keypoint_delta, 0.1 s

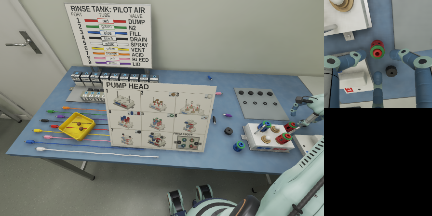R 627 525 329, 0 100 1, 68 -1 73, 47, tips 0 -32 147, 27 16 147, -27 16 147. Base. Head -10 53. Camera 610, 0 80 60, 100 0 0

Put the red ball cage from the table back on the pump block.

R500522499499499500499499500t500499500i500500500m499501500 B500500500
